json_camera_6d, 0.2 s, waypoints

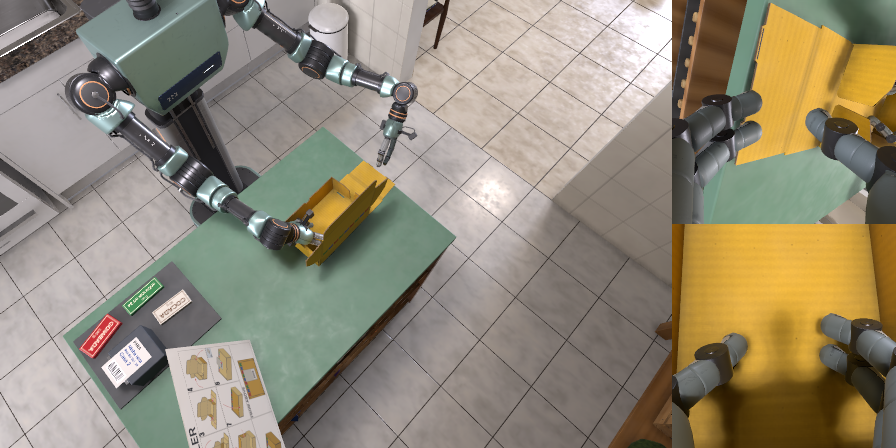R -61 23 1336, 46 -2 89, 74 56 -37, 49, tips 0 -34 146, 12 32 147, -12 32 147. L 156 -217 1396, -28 86 43, -34 33 -88, 29, tips 0 24 146, 12 -23 146, -12 -23 147. Base. Camera 1251, -1 -41 -91
{"right": {"position": [-0.061, 0.023, 1.336], "rotation": [0.491, -0.826, -0.276, 0.740, 0.563, -0.369], "gripper": 0.049, "thumb": [0.000, -0.034, 0.146], "index": [0.012, 0.032, 0.147], "middle": [-0.012, 0.032, 0.147]}, "left": {"position": [0.156, -0.217, 1.396], "rotation": [0.898, 0.394, -0.194, -0.337, 0.335, -0.880], "gripper": 0.029, "thumb": [0.000, 0.024, 0.146], "index": [0.012, -0.023, 0.146], "middle": [-0.012, -0.023, 0.147]}, "base": [0.000, 0.000, 0.000]}

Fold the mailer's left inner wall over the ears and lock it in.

{"right": {"position": [-0.062, 0.031, 1.352], "rotation": [0.493, -0.830, -0.259, 0.740, 0.557, -0.376], "gripper": 0.051, "thumb": [0.000, -0.034, 0.147], "index": [0.012, 0.032, 0.146], "middle": [-0.012, 0.037, 0.148]}, "left": {"position": [0.154, -0.186, 1.421], "rotation": [0.892, 0.406, -0.198, -0.378, 0.428, -0.821], "gripper": 0.029, "thumb": [0.000, 0.024, 0.146], "index": [0.012, -0.023, 0.146], "middle": [-0.012, -0.022, 0.146]}, "base": [0.000, 0.000, 0.000]}
